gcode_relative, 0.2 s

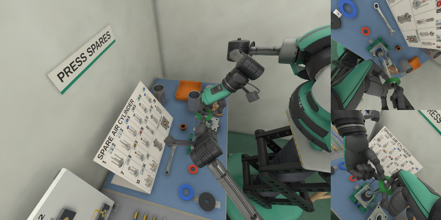R 408 43 238, -1 1 -100, 97 26 -1, 3, tips 18 33 107, 18 58 108, 6 45 63, -10 43 56, -22 42 51. L 428 82 244, 1 -100 -5, 0 -5 100, 0, tips 15 -39 124, 16 -56 125, 7 -44 66, -9 -41 58, -21 -40 53. Base. Camera 426 465 729, 25 -63 -74, -96 -26 -10

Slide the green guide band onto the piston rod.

T1 G91 G1 X0.0 Y0.0 Z0.0 A0.0 B0.0 C0.0 S0.0
T2 G91 G1 X-0.8 Y0.0 Z0.5
T2 M100 (thumb) 1.0 0.6 0.5
T2 M100 (middle) 0.0 -0.1 -1.8
T2 M100 (little) -0.4 -0.9 -1.2
